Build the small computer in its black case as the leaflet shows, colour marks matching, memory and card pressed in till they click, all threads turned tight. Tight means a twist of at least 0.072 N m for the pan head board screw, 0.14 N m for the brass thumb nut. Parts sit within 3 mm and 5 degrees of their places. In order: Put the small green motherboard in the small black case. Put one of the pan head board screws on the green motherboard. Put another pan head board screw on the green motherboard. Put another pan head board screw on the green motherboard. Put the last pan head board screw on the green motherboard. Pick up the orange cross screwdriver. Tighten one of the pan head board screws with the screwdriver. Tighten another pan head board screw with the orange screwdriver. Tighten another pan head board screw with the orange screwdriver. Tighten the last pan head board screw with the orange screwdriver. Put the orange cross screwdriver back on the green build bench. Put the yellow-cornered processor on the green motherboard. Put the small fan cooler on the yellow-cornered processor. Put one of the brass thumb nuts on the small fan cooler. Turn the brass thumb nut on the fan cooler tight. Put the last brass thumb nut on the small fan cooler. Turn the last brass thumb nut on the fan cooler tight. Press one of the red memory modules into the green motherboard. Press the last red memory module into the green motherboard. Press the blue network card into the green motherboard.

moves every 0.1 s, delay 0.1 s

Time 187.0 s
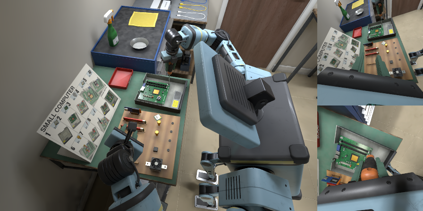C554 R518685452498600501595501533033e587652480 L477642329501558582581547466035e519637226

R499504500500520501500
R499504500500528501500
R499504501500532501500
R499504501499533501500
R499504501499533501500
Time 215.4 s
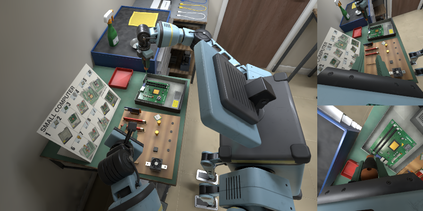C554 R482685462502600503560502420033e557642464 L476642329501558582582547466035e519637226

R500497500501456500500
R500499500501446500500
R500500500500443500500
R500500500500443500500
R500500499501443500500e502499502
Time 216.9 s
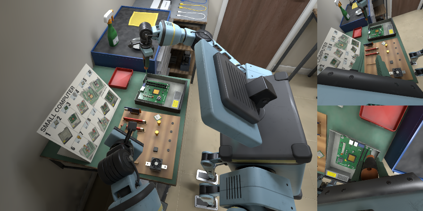C554 R482685462498600496443502582033e558645466 L476642329501558582582547466035e519637226

R500499500501443500500
R500500500501443500500
R500500501500443500500
R500500500500443500500
R500500500501443500500e497497497 Le500501500
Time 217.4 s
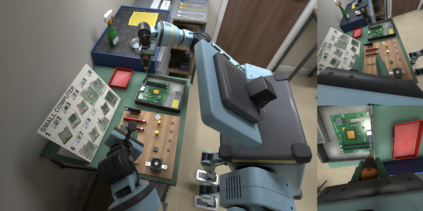C554 R482685462502600496401501490033e556646464 L476642329501558582582547466035e519637226

R499500500501447500500
R500503500500467500500
R500506500500492500500
R501506501500522500500
R500505501500545499500
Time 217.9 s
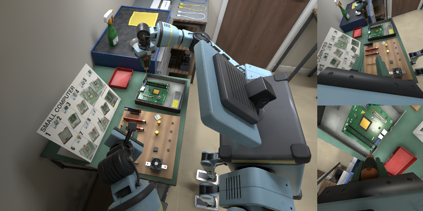C554 R482685462502600498411501455033e556646464 L477642329501558582581547466035e519637226

R500505501499556499500
R501505500499558499500
R501505500499558500500e506500504
R501505500499558500500e505499504
R500505500499558499500e505501503
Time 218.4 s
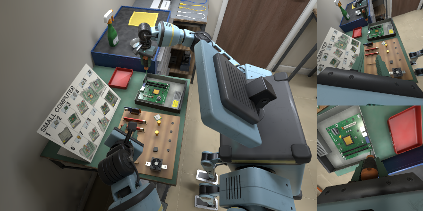C554 R482685462499600496417501555033e558646465 L477642329501558582581547466035e519637226

R500505500499558499500e503501502
R500505500499559499500e504500502
R500505500499559500500e502500502
R500505500499558500500e503500502
R500505500499558500500e500500501
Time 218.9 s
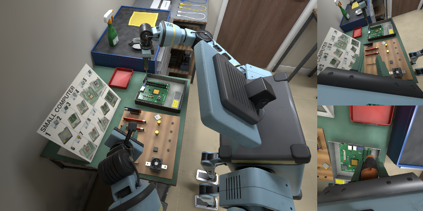C554 R482685462496600499508501600033e560645466 L477642329501558582581547466035e519637226

R499505500499558500500
R499505500499558500500
R499505500499558500500
R499505500499558500500
R499505500499558500500e499497498
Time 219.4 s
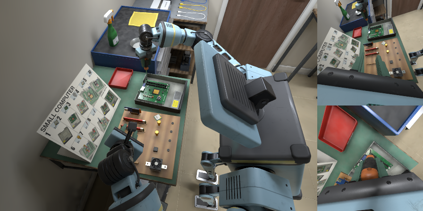C554 R482685462497600503591502541033e559644466 L477642329501558582581547466035e519637226

R499505501499559500500
R499505501499558500500
R499505501499558500500
R500505501500558500500
R500505501500555500500
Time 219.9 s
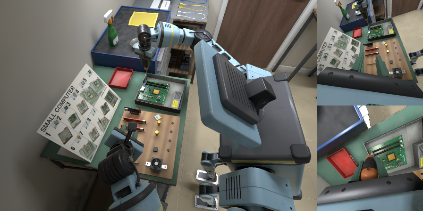C554 R482685462501600504579502439033e557643464 L477642329501558582581547466035e519637226

R500505501500535500500
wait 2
R500505501500501500500
hold
R500502501
R500498501500497500500
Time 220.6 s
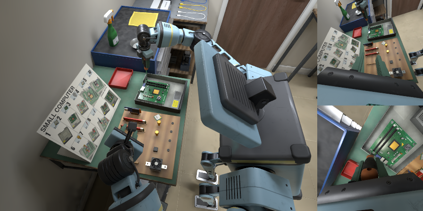C554 R482685462502600503558502418033e557643464 L477642329501558582581547466035e519637226

R500498501500479500500
R500498500501459500500e502496501
R500499499501450500500
R500499500501448500500
R500500500500448500500
